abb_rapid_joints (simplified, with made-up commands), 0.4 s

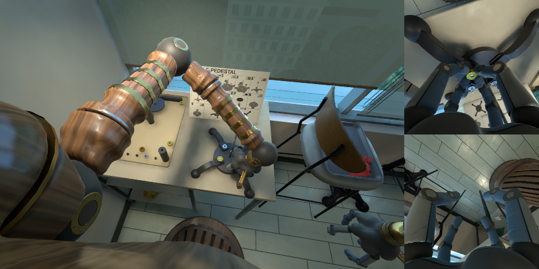R joints 107 89 -128 135 60 -65 -55, 304 -500 933, 0 0 -100, 0 100 0, 80, tips 0 -50 179, 50 0 179, 0 50 179, -50 0 179. L joints 6 86 -122 116 64 -80 67, 470 -38 930, 23 20 -95, -63 77 1, 22, tips 0 21 179, 21 0 178, -1 -20 178, -22 1 180. Torso joints 471. Base. Camera 102 17 1702, 52 17 -84, 31 -95 0
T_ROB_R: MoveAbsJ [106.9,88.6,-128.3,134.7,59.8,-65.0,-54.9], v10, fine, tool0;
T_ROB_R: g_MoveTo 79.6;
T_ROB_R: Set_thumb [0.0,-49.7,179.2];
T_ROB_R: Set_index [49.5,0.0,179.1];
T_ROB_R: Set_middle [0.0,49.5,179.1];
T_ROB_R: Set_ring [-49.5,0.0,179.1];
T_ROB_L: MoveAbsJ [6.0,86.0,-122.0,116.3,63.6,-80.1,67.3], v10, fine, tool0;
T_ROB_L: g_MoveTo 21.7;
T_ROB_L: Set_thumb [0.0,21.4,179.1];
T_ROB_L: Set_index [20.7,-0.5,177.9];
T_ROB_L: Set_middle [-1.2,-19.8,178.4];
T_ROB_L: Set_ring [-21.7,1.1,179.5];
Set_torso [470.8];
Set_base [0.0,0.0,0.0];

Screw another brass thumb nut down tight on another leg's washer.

T_ROB_R: MoveAbsJ [106.9,88.4,-128.5,134.5,59.6,-64.9,-54.9], v10, fine, tool0;
T_ROB_R: g_MoveTo 79.4;
T_ROB_R: Set_thumb [0.0,-49.6,179.2];
T_ROB_R: Set_index [49.6,0.0,179.2];
T_ROB_R: Set_middle [0.0,49.6,179.2];
T_ROB_R: Set_ring [-49.6,0.0,179.2];
T_ROB_L: MoveAbsJ [2.1,91.7,-126.9,116.0,67.2,-73.2,24.3], v60, fine, tool0;
T_ROB_L: g_MoveTo 6.5;
T_ROB_L: Set_thumb [0.0,11.4,173.5];
T_ROB_L: Set_index [9.2,0.3,172.1];
T_ROB_L: Set_middle [0.8,-7.6,173.0];
T_ROB_L: Set_ring [-6.3,-0.3,170.8];
Set_torso [472.7];
Set_base [-0.1,0.1,0.0];
